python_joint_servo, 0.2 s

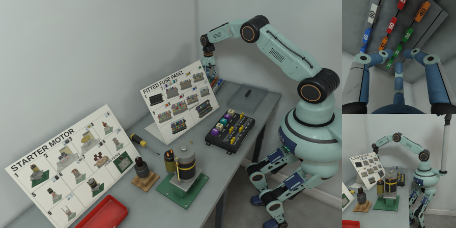R joints 62 49 63 10 64 -28, 283 -561 67, -1 1 -100, 79 -62 -1, 25, tips 0 -23 147, 17 9 147, -17 10 146. Torso joints 207. Base. Camera 651 717 774, -5 -80 -60, -99 14 -10
arm.servo_j([1.075, 0.853, 1.103, 0.174, 1.120, -0.483])
arm.gripper.move(0.025)
arm.move_thumb(0.000, -0.023, 0.147)
arm.move_index(0.017, 0.009, 0.147)
arm.move_middle(-0.017, 0.010, 0.146)
torso.move(0.207)
base.move(0.000, 0.000, 0.000)

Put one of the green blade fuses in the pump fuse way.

arm.servo_j([1.074, 0.850, 1.111, 0.174, 1.110, -0.483])
arm.move_index(0.018, 0.010, 0.147)
arm.move_middle(-0.018, 0.010, 0.147)
